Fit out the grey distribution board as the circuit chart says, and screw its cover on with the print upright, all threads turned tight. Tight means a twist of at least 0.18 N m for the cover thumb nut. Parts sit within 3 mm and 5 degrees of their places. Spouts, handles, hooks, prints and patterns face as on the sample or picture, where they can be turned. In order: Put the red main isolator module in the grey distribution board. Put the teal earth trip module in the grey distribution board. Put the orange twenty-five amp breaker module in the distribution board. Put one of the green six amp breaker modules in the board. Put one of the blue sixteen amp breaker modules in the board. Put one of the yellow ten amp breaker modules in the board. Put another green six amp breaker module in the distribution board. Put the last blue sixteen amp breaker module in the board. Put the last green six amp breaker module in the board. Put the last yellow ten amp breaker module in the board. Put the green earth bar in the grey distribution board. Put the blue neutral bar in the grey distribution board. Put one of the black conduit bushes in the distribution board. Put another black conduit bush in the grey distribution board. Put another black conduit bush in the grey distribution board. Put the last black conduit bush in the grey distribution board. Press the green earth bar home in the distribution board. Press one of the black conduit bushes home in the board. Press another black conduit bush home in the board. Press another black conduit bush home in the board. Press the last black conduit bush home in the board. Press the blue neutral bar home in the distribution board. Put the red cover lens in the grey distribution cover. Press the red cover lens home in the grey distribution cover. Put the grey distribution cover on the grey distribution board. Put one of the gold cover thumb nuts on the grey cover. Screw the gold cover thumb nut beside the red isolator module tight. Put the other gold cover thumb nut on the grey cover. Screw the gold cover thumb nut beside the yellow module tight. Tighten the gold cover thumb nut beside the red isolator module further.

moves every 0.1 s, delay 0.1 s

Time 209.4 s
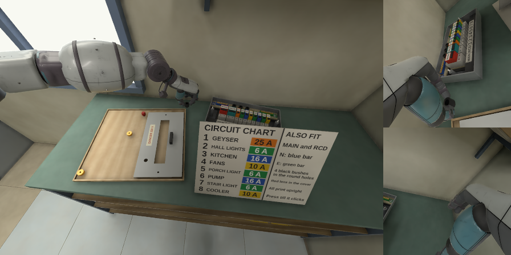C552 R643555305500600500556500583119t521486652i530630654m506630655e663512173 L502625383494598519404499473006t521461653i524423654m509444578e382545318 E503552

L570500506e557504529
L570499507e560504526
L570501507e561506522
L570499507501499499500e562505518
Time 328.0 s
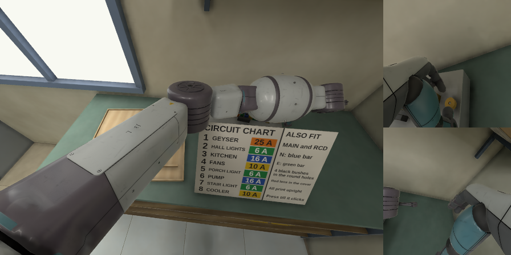C552 R643555305500600500556500583119t521486652i530630654m506630655e663512172 L610636364500600498520498402021t524471633i525413635m508445592e502570320 E503552

L500501500t500499500i500502500m500500501
Lt500502501i500498501m500500502
hold
hold
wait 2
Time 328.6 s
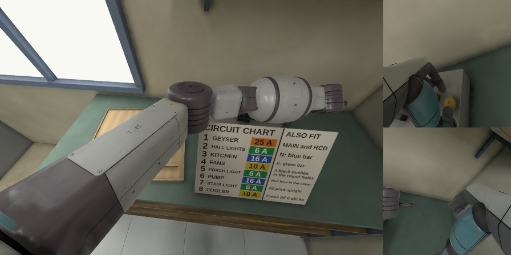C552 R643555305499600500556500583119t521486652i530630654m506630655e663512173 L610637364500600498520498402020t524470633i525413635m508446593e502571319 E503552

L499500501
hold
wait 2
L501506498
L502511497
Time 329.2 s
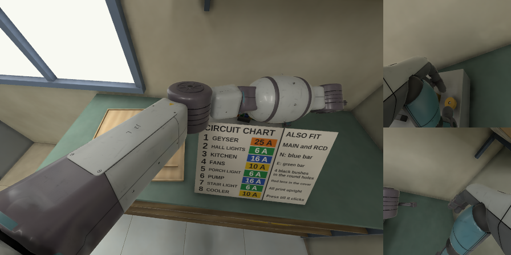C552 R643555305500600500556500583119t521486652i530630654m506630655e663512172 L610637364500600498520498402020t524470633i525413635m508446593e502571320 E503552

L501512498
L500509500
L500506500
hold
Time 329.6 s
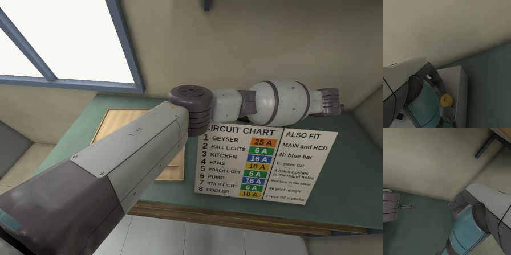C552 R643555305500600500556500583119t521486652i530630654m506630655e663512173 L610641364500600498520498402020t524470633i525413635m508446593e502573319 E503552

hold
hold
L500501498t500498500i500502500
Lt500495500i500505500
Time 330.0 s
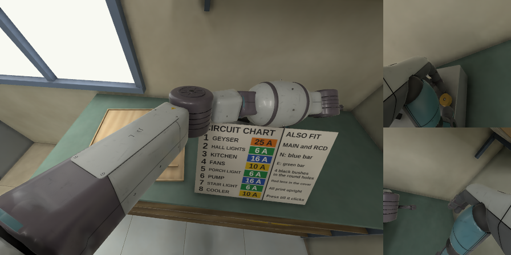C552 R643555305500600500556500583119t521486652i530630654m506630655e664512173 L610641364500600498520498402020t524470633i525413635m508446593e502573318 E503552

Lt500492500i501508500
Lt500490500i501510500
Lt500492500i501505500
L501500499500502500500t500497500i500499500
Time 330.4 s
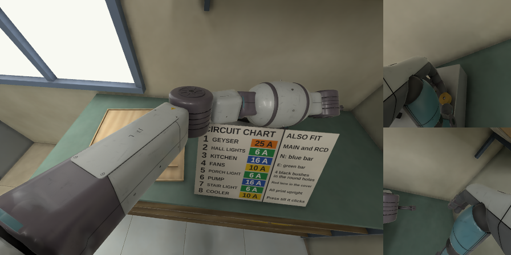C552 R643555305499600500556500583119t521486652i530630654m506630655e663512172 L610641363500600498520498402009t524462634i526420636m508446593e502574318 E503552

L501500499500510500500t501499497i502509496m500500498
L500501501500521500500t501491493i503518491m500501496e477496512
L500501501500533499500t503484490i505525486
L501499500500541499500t501483491i504521488m500500496
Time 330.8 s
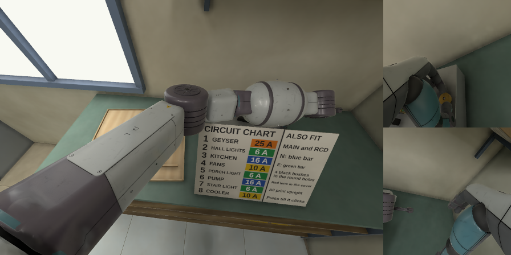C552 R643555305499600500556500583119t521486652i530630654m506630655e663512172 L610642364499600499505499400006t525461632i526422635m508446591e497573321 E503552

L501499499499544499500t501479490i505523488m500500496e460509512
L502499499499544499500m500500496
L502500499500537498500m500500496
L501500499500528498500i505524487m500500496
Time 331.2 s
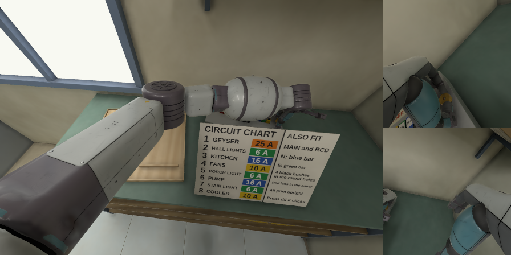C552 R643555305499600500556500583119t521486652i530630654m506630655e664512172 L610641364499600498445498416006t527462633i526423635m508446585e483574326 E503552

L501500499500516499500
Lm500499497
L499500501
L499500501500501499500
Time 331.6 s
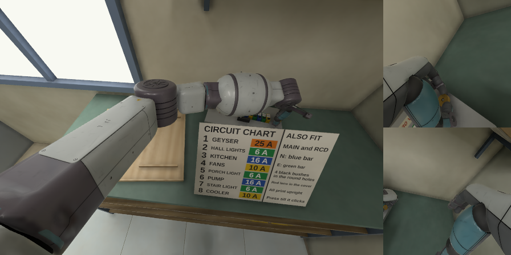C552 R643555305499600500556500583119t521486652i530630654m506630655e663512172 L611641364499600499426498433006t526462633i526424636m508446581e478574328 E503552

Lm500499498
hold
Lt500484492i504518490m500499499
Lt500494498i501507498m500500501
